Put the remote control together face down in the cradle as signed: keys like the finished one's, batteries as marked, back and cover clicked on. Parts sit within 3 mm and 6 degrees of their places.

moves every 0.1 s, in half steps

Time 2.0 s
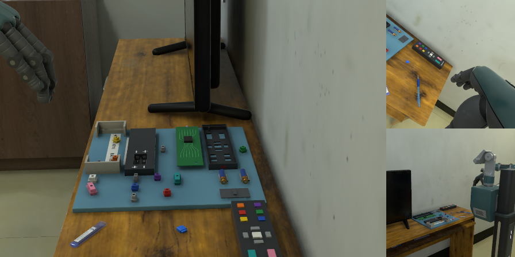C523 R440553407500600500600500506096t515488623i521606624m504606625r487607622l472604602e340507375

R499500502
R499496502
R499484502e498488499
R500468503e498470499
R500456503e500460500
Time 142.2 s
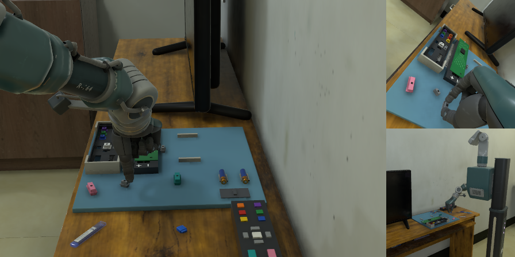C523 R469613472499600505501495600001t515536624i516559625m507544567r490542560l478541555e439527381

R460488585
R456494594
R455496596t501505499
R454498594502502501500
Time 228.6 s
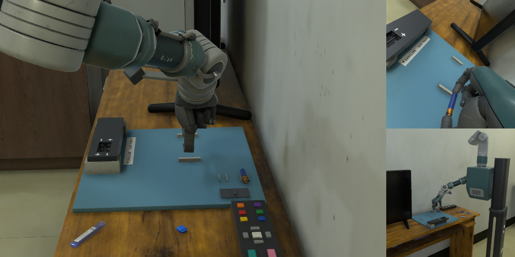C523 R492611491500600499496501600025t516519607i516574607m507545565r490541558l478542553e458531404

R387496536e496480488
R388500534e499486494
R388500534
R391500534
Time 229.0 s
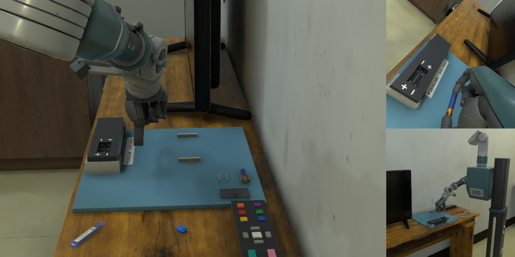C523 R469610498500600499496501600025t516519607i516574607m507545565r490541558l478542553e458527402

R397502533
R412506529
R432510524
R458516515499500502500
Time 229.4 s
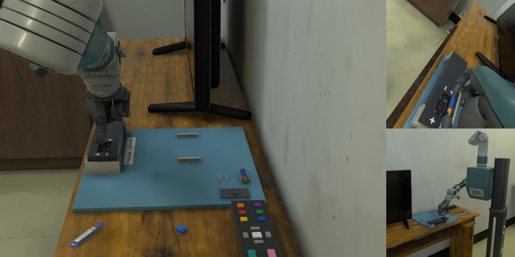C523 R453612503500600499496501600025t516519607i516574607m507545565r490541558l478542553e458532404

R480518508
R493512503
hold
hold
hold
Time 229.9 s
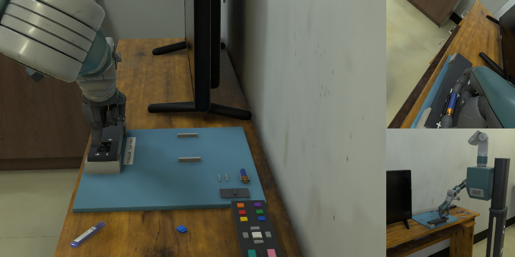C523 R452614503499600498496502600025t516519607i516574607m507545565r490541558l478542553e458534405

R499508502501502498500
R499516504501504498500
R499520504
R499518504
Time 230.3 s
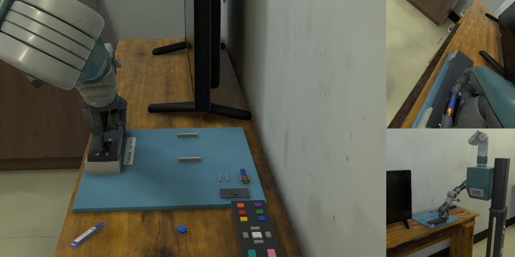C523 R452617504500600499498501600025t516519607i516574607m507545565r490541558l478542553e458536405

R498512503
R497504505
hold
R499498502
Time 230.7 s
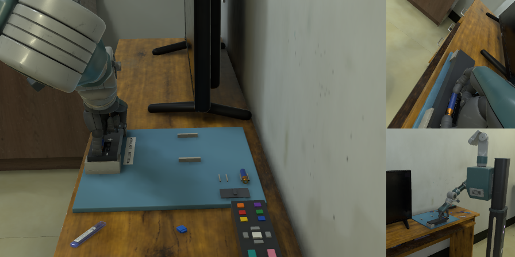C523 R452619504500600499498501600025t516519607i516574607m507545565r490541558l478542553e458537406

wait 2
R497500500t500502499i500498500
Rt500499500i500499500
Rt499499500i500501500
Rt499498501i500502500
Rt499498501i500503500
Rt500497501
Rt500498500i499502500m500499504r500500502l500499502
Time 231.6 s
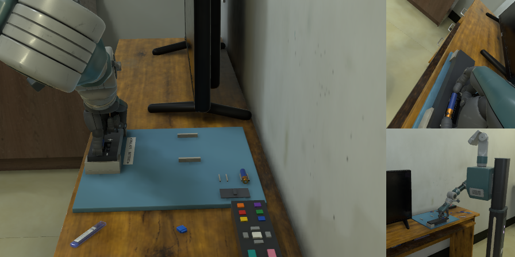C523 R452618504500600499497501600029t515517608i516577608m507545565r490541558l478542553e458537406

Rt499499500r500498503
Ri500501500r500499503
Rt500500499l500500501
R500492500t501500500m500500501l501500501
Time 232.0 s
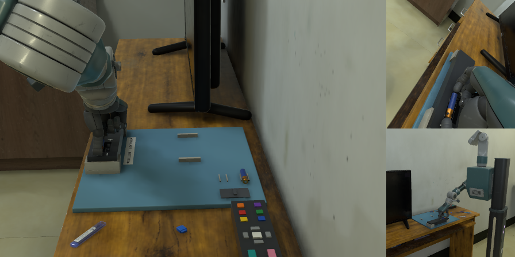C523 R452618504500600499497501600030t515516607i516578608m507544569r490540561l478541555e458537406

R503482500500496500500t501500500r500500501
R506480499m500500503r500500502l500500502
R503488500m500500504
Rr500500502
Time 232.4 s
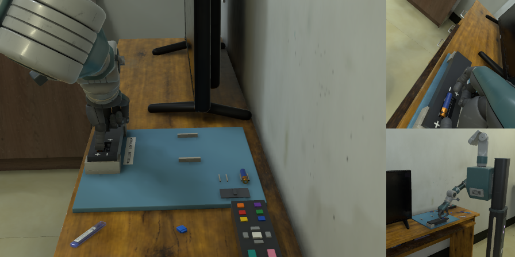C523 R453615504500600499496501600030t516516607i516578608m507544572r490540563l478541557e458535406

Rm500500502r500500502l500500501
Rr500500502
Rt501505499i501495500m500500501r500500502l501498502
Rt501510499i501489500
Rt501511499i501488500
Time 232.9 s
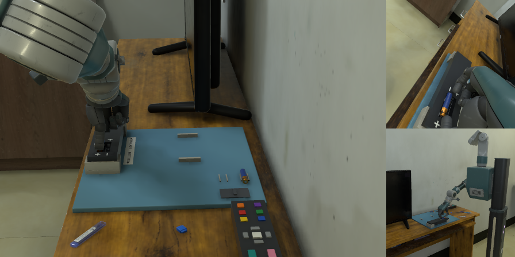C523 R453615504500600499496501600023t516520607i517573608m507544574r490540566l478539559e458535406

Rt501509500i501489500
Rt501506500i501495500
Ri501496500
Rt500501500i500499500
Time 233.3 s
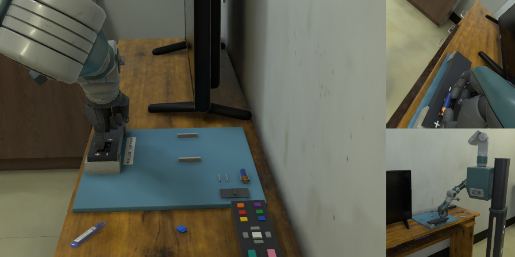C523 R453615504500600499496501600008t518530607i518563608m507544574r490540566l479539559e458535406

Rt500501498i501491497m500500499r500500499l500500499
Rt500499500i500499500m499500500r500500501l500500501
Rt500502499i500498499r500500501
R498504503t500502501i499504501m500500501
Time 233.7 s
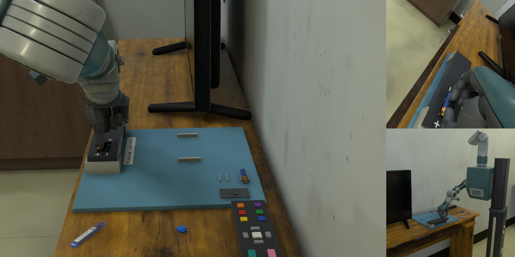C523 R453615504500600499496501600006t518530606i518559607m506543574r490540566l478539560e458535406

R498512503l501500500
R497518500r500500499
R497520500
R498520499i500500501e501506508
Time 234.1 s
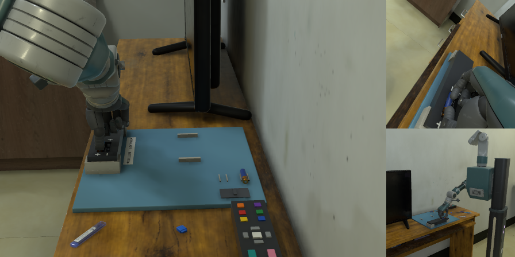C523 R453618504500600499496501600004t518533606i518561607m506543574r490540566l479539560e458536406

R500524500e504502508
R500522500t500499501e501506506
hold
Rt499498502i499502502
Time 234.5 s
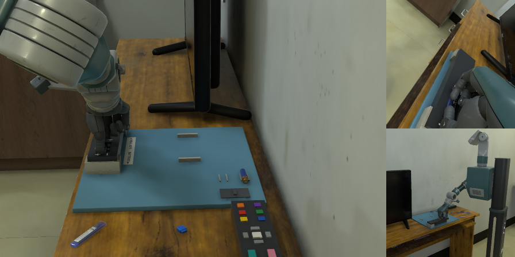C523 R453619505500600500496500600004t518533605i518560606m507543574r490540566l479539560e459536407

Rt499498503i499502503
Ri499503503
R500502497t499491503i498510503
R500482497t498484503i497518502
R517468493t497477502i497525501
R545462488t498484500
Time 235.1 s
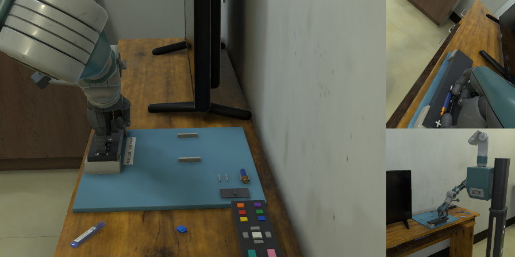C523 R454617504500600499496501600021t516522608i516573609m506543574r490540566l479539560e459534406

R575472479t500495500i500504500
R599486474t500502500i500496500
R611494470t500503500
R615498471t500502500i500497500
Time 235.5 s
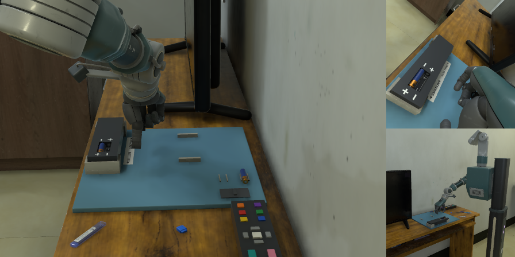C523 R474613498500600499496501600033t515514608i515581609m506543574r490540566l479539560e459528405

R614498470498500499500
R614498470
R614500470
R614502470e515520535
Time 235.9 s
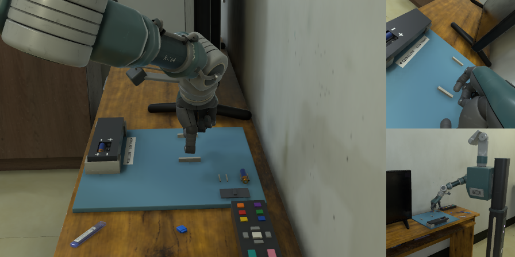C523 R498613492499600498496502600032t515515608i516579609m506543574r490540566l479539560e460531407

R607506472e518522544
R599512474e518526551
R573526480e513530551
R542534488e507530542
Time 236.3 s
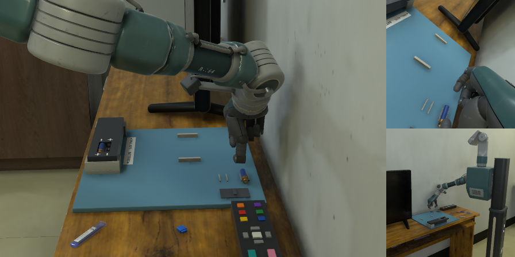C523 R519616487499600498496501600032t515515608i516579609m506543574r490540566l479539560e463536417

R518530495e503524527
R504516498e501512513
hold
R497498500
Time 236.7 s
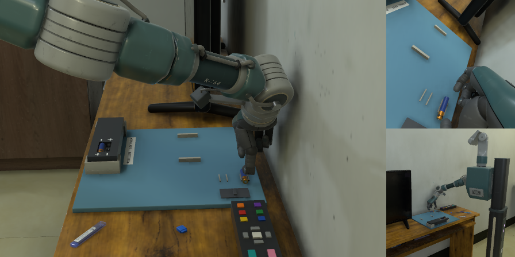C523 R521620486500600498496502600032t515515608i516579609m506543574r490540566l479539560e464539420

hold
R497506500
R496522499
R496532499
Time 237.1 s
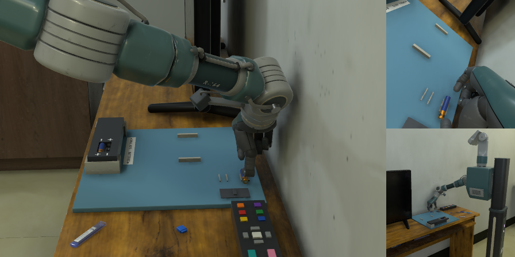C523 R521622486500600498496502600032t515515608i516579609m506543574r490540566l479539560e464540421

R497530500
R497520500500502500500
hold
hold
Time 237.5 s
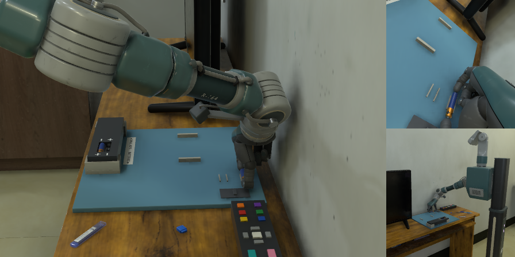C523 R521626485500600498497502600032t515515608i516579609m506543574r490540566l479539560e463543423

hold
R499498502t501505498i501495499
R499498504
hold
hold
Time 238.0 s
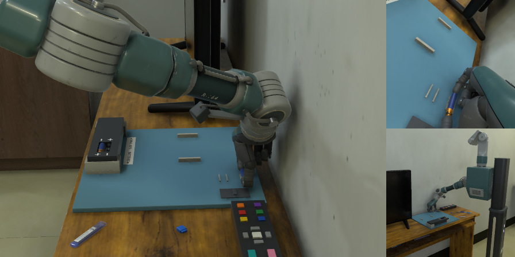C523 R521626486500600498497502600025t516519606i516575608m506543574r490540566l479539560e463543423

Rt500502500i500497499m500500499r500500499l500500499
Rt500503499i500496498m500500497r500500497l500500497
hold
Rt500504499m500500497r500500497l501500497
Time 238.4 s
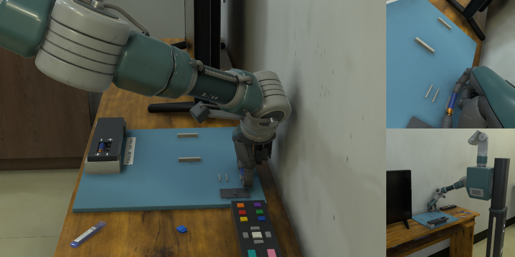C523 R521626486500600498497502600024t516519606i516574607m507544572r490540564l479539557e463543423

R497492500i500497500m500500497r500500497l501501497
R497468500m500500497
R494440501500498500500m500500497r500500497l500501498
R479424505500492500500e503456471
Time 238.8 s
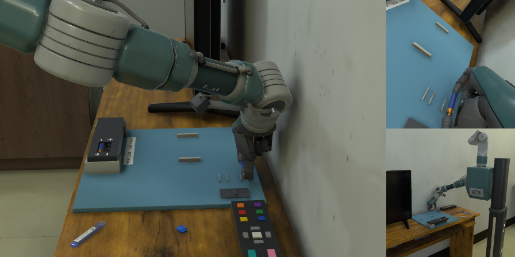C523 R521620486500600498496502600024t516520606i516574607m507544568r490540560l479540554e463540420

R460430511500484500500i501496499m500500497r500501498l500501498e501458471
R437454517500472500500e497474476
R422480521500460500500e496488485
R421496523500448500500m500501499r500501499
